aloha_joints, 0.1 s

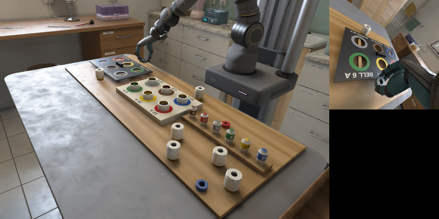R joints 16 15 -32 125 49 8 -43, 370 -302 53, 0 0 -100, 68 -73 0, 19, tips 13 23 104, 20 55 105, 6 54 105. Torso joints 499. Base. Camera 948 553 408, -55 -66 -52, -78 62 4
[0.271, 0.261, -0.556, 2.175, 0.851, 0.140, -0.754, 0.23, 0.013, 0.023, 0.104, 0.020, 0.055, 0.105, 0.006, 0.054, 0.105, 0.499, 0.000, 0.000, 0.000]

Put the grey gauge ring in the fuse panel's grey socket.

[-0.019, 0.166, -0.654, 2.239, 0.658, 0.152, -0.603, 0.05, 0.014, 0.035, 0.101, 0.019, 0.048, 0.103, 0.006, 0.049, 0.103, 0.499, 0.000, 0.000, 0.000]
